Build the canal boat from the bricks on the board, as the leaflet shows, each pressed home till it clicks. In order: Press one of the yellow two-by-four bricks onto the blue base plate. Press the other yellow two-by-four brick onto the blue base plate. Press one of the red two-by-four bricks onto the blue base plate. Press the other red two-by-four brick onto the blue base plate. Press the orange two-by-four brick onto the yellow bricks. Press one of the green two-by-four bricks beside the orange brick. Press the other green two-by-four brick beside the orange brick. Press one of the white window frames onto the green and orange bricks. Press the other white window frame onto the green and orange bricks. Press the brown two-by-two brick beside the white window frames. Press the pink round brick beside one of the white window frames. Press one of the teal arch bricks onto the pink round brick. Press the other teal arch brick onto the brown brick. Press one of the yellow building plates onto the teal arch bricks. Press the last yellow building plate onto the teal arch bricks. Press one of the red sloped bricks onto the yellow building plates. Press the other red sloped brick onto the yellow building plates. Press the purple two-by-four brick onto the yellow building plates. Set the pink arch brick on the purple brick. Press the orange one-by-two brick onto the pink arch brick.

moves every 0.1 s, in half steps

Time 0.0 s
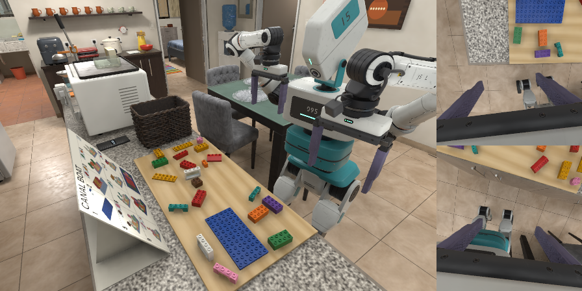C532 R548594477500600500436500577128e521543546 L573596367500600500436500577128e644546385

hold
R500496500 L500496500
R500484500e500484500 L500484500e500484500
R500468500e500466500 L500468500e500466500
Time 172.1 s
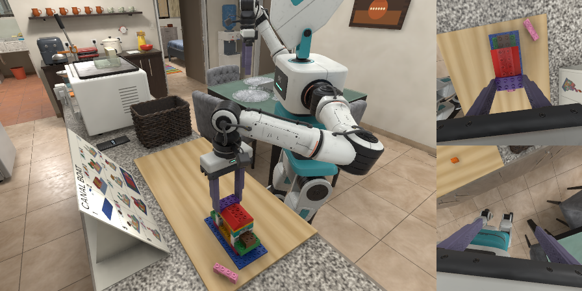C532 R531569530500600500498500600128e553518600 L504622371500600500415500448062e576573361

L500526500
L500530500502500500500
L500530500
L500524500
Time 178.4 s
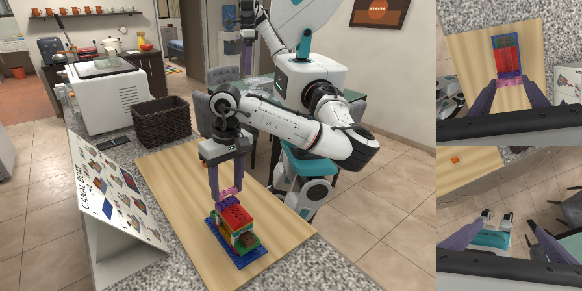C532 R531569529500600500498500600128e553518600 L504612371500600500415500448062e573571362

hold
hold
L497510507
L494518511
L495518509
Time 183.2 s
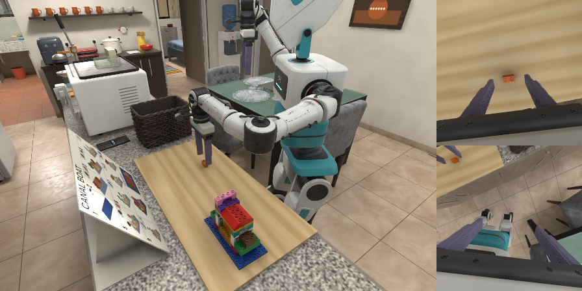C532 R531569530500600500498500600128e553518600 L482638451500600500454500589074e527578391

hold
L500518498500500500471
L502534498500502500500
L502534498
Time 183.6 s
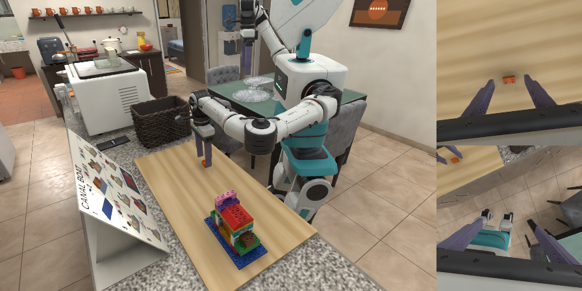C532 R531569530500600500498500600128e553518600 L482642451500600500454500589062e527579391

L500522500
hold
hold
L502500500
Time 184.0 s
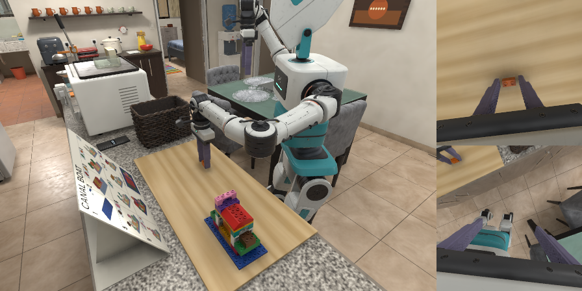C532 R531569530500600500498500600128e553518600 L482645451500600500454500589045e527581391

hold
L500500500500500500460
L500500500500500500460
L500500500500500500460
hold
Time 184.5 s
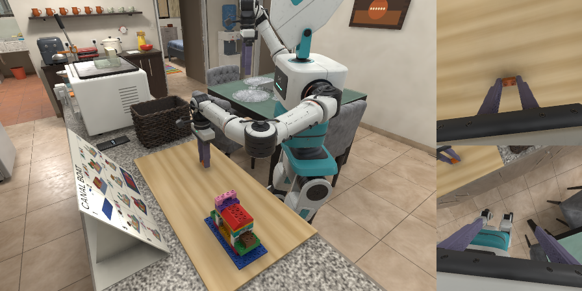C532 R531569530500600500498500600128e553518600 L483645451500600500454500589031e528581391

L500500500500500500490
L500500500500500500490
L500496498500500500490
L501472494500502500500
L504444485500508500500
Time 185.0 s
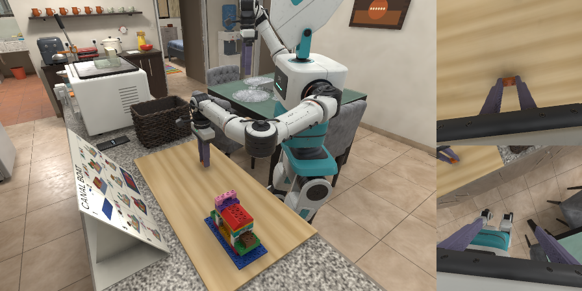C532 R531569530500600500498500600128e553518600 L483642450500600500455500589030e528580390

L511430456500526500500
L521428426500542498500
L526434407500552498500
L527444401500556498500
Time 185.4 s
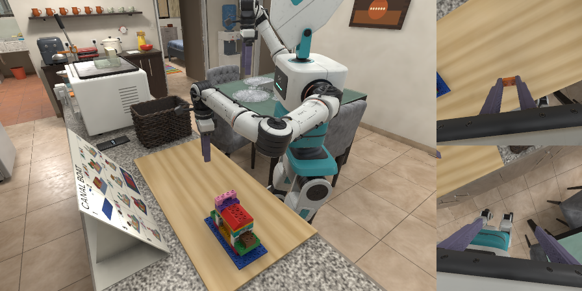C532 R531569529500600500498500600128e553518600 L486627436500600500481500598030e536574381

L527452397500558500500e563480450
L526456395498560500500e569480451
L528460392498560500500
L530462392498560498500
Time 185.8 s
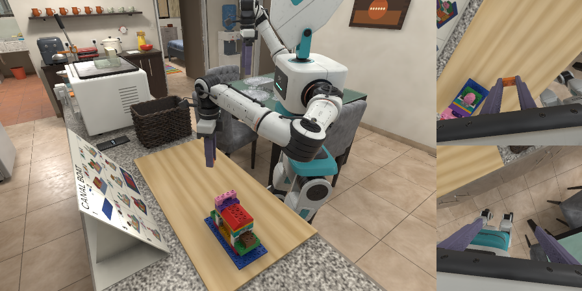C532 R531569530500600500498500600128e553518600 L492617413499600501525500597030e551571370

L530466392498562498500
L528468391498562500500
L528470391500562500500
L528474392500562500500
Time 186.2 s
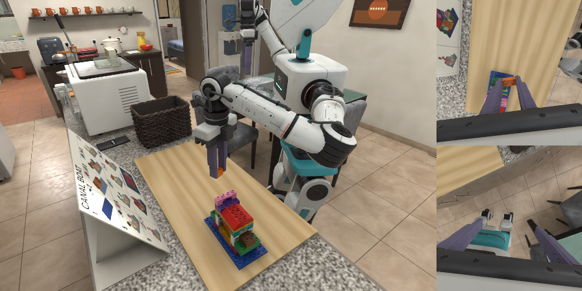C532 R531569530500600500498500600128e553518600 L498610389500600501566499575030e564570364

L524482409498552498500
L518490432496538501500
L509496466498522500500
L502500490
